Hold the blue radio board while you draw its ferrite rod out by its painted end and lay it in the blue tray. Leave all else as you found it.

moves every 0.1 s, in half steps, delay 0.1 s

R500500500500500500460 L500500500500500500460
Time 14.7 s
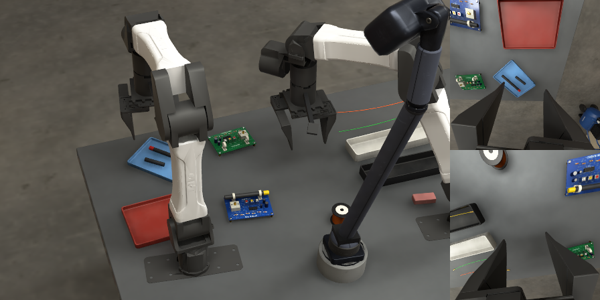C542 R549779567502600498402502479075 L464765558501600498402501480075

R498500496500494503460 L508498497500500503460
R494500489500486508460 L522496493500500506460
R489502485501474517476 L545494486502502510478
R485504478504460525500 L567490480504502514500
R480506474507448534500 L582490469508502518500
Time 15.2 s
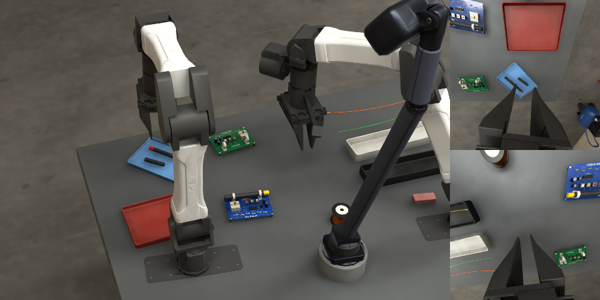C542 R547780565496600499405496468021 L469765556497600498402497481031

R479508470509440538500 L588494456510500522500
R477508469512436538500 L588502442515500522500
R477508469515436538500 L582508434521502522500
R477508469518434540500 L573518428528502520500
R480508468520434540500 L562530429535502515500
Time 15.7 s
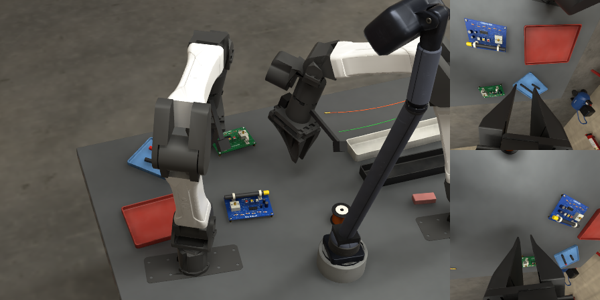C542 R541783559467594499437477426021 L490765545481597512403484482031

R480506468523438540500 L548542435540500506500
R479506470526438540500 L540554444545502498500
R479504470527442538500 L533562460545504489500
R480504471527446535500 L531570474542504484500
R483504471524452533500 L526566492535502483500
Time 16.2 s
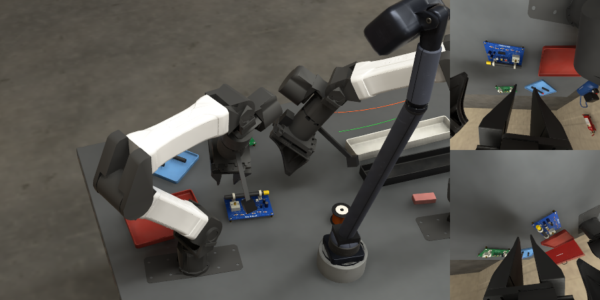C542 R536786553443582494484482403021 L501775532484589543402491481031

R486506474523460529500 L521560503528502484500
R486510477517470520500 L515548511518500489500
R488518481511478512500 L508538515510500495500
R491516486505486507500 L505524515
R495516490503492503500 L501516511
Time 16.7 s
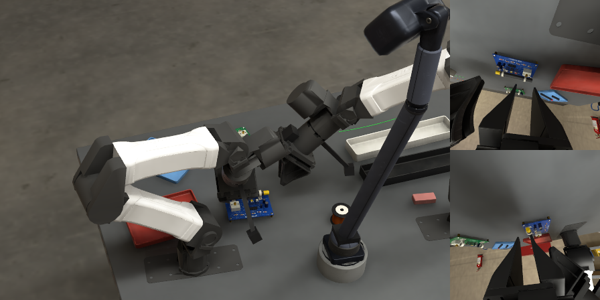C542 R532788548430570488516499401021 L507789533496581559402507484031

hold
R503514494500498497500 L500506503
hold
hold
R501510496 L501504501500498500500
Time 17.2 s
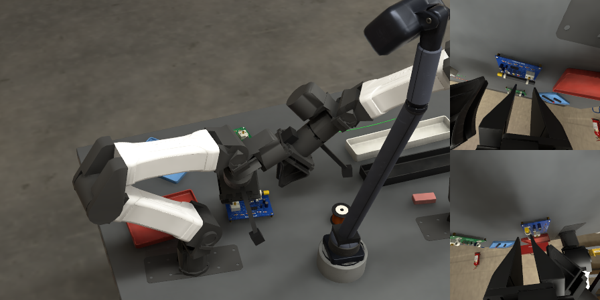C542 R532789547429569487517500402021 L507790534495580560402507484031

R494506495499498499500 L499508504499498501500
R484500494497498503500 L495512509496498502500
R474496493497498506500 L492518515494498503500
R467494492496498507500 L491524519494498503500
R464500489496496507500 L492528517496498502500
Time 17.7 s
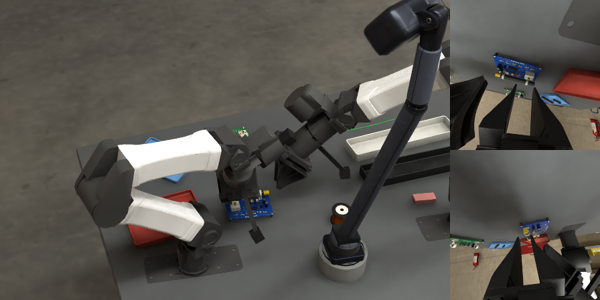C542 R530790546429569486518499402021 L506792536493581558402505482031

R467508489496496507500 L492528515497498503500
R480522490496498504500 L493526510
R490530491 L496522504497500500500
R498528493 L497516500497500500500
R503520494497498497500
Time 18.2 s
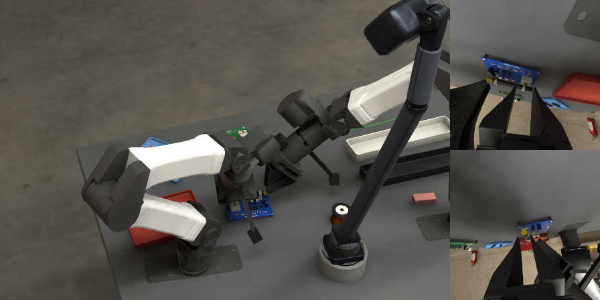C542 R525792545426565484519498402021 L505797539491582556402504479031

hold
hold
R504518493498500496500 L500508500494502500500
R507528493 L503512500487502499500
R505528494498500496500 L504516501484502497500
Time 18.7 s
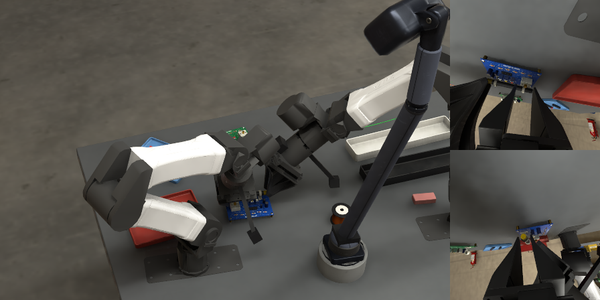C542 R525794545427566483520497402021 L505798539491583554402503480031

R504524496 L504516501484502497500
R504518496500500497500 L504512501489502498500
R504514496 L504506501491502498500
hold
hold
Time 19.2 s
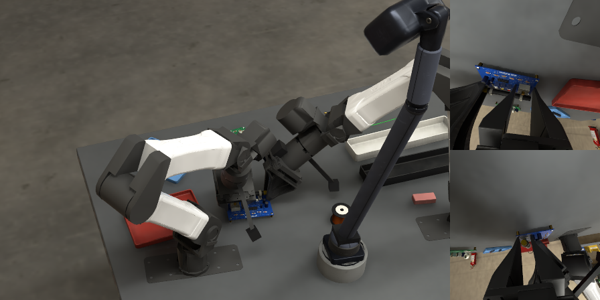C542 R525796544427566483520497402021 L505801538492589546402501480031

R501500501500500500500 L504502504500500500482
R496488504503500503500
R493482505502500504500 L506502503500500497500
R493478510503500506500
R490476508
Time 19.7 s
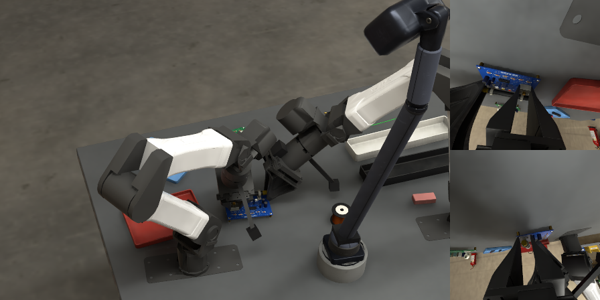C542 R525796545427566484519497402021 L505801539491589545402501479019

hold
L507502501500502497490
hold
R493482505
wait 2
R492478506500502506500
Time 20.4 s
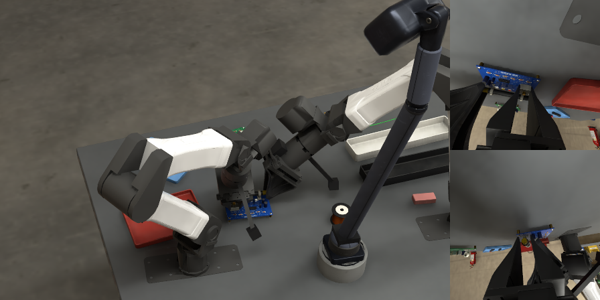C542 R525796545426566484520498402021 L505801539491589545402501480019

R490474508
hold
hold
hold
R496490502500500503486
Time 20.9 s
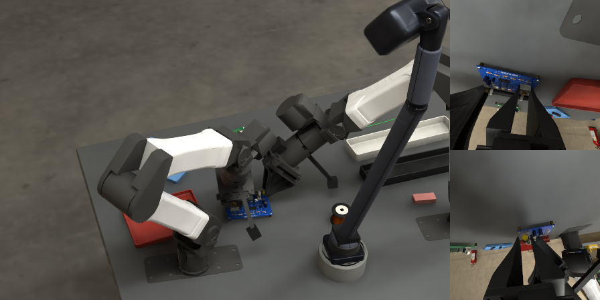C542 R524794546426565484519498402021 L505801539491589545402501480019

R497494500
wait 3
R499494501501500501497
hold
hold
R504492504500500503500
R512492505
R522492506
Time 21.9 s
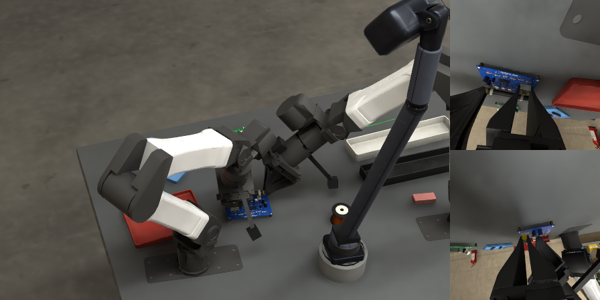C542 R524794546426565484519498402009 L505801539491589545402501480019

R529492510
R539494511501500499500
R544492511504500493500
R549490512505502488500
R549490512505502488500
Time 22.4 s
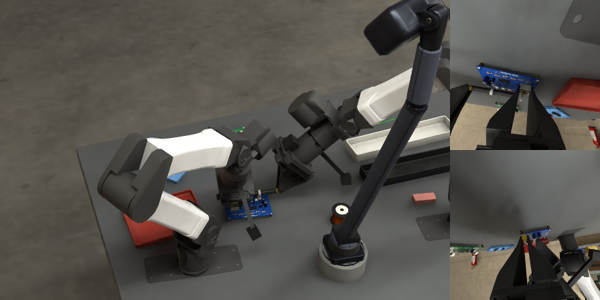C542 R533794547428568485519498402009 L505801539491589545402501480019

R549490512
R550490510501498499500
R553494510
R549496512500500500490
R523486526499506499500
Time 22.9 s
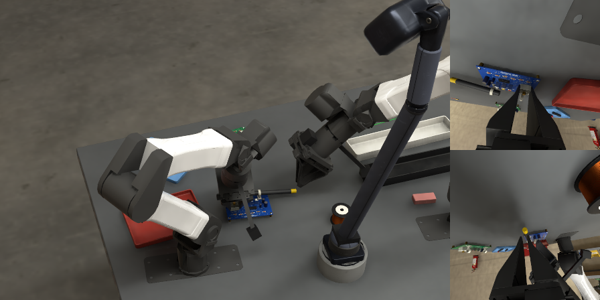C542 R544792550431571486519499402004 L505801539492589545402501480019

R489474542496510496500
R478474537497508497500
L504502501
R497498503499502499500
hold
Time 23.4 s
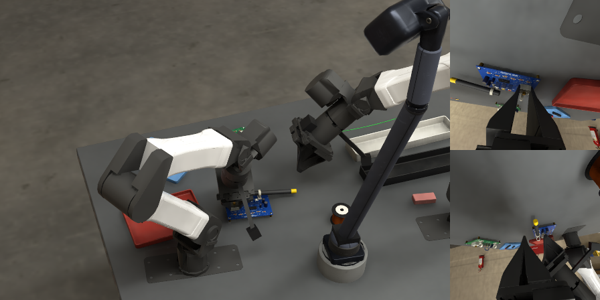C542 R543788556431571488514498401000 L505801539492589545402501480019

hold
R497498489500498506521 L500500500500500500500
R492496476499496510500
R487502469498494514500
R486510465497494516500
R488526465496494513500
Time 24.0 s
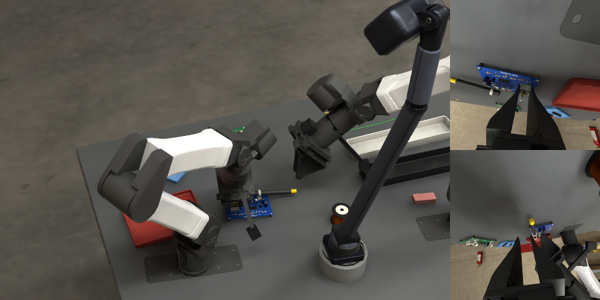C542 R541789552427567486517498401021 L505800539491589545402501480019

R493538469495494509500
R495542479
R498542487
R502532491499498499500
R504522493
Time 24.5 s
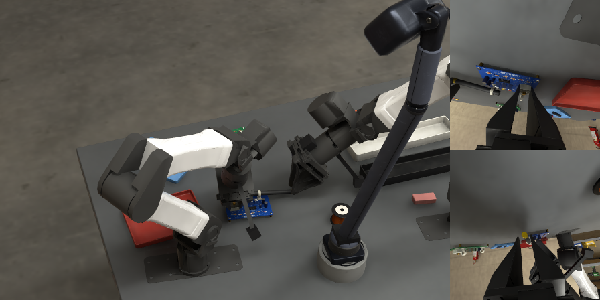C542 R539796548423562484519498402021 L505800539491589545402501480019

R504514493
hold
hold
hold
R503506497500500500479
R501502499
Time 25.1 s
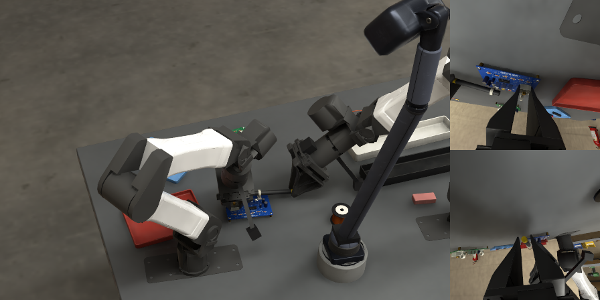C542 R539797548423562483520498402021 L505800539491589545402501480019

hold
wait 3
R501498499501498496500
R501492501503498494500
R504484501505498491500
R510480501505498491500
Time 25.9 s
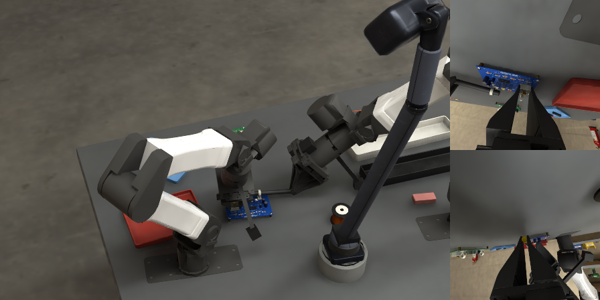C542 R539797548424563484520498402009 L505800539491589545402501480019

R523484505503500494500
R530490506500500494500
R531494504
R529492507
R511484521499502499500
